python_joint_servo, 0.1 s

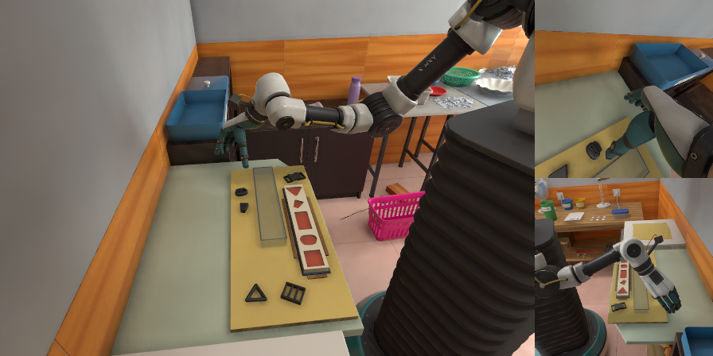R joints 16 26 91 -1 -81 74, 512 -462 944, 25 15 -96, 35 -94 -5, 96, tips 15 -12 123, 21 106 124, 4 106 125, -13 107 122, -28 104 102. Torso joints 426. Base. Camera 714 219 1371, -34 -74 -58, -90 43 -2
arm.servo_j([0.286, 0.458, 1.591, -0.016, -1.413, 1.291])
arm.gripper.move(0.096)
arm.move_thumb(0.015, -0.012, 0.123)
arm.move_index(0.021, 0.106, 0.124)
arm.move_middle(0.004, 0.106, 0.125)
arm.move_ring(-0.013, 0.107, 0.122)
arm.move_little(-0.028, 0.104, 0.102)
torso.move(0.426)
base.move(0.000, 0.000, 0.000)

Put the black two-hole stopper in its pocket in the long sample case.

arm.servo_j([0.381, 0.345, 1.507, -0.193, -1.541, 1.288])
